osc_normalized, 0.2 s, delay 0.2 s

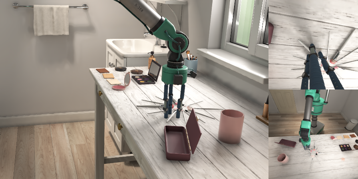R 822 486 14, 0 0 -100, -99 -10 0, 41. Camera 1306 -740 529, -45 84 -30, 87 48 4

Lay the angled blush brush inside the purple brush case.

[0.000, 0.000, 0.000, 0.000, 0.000, 0.000, 0.80]
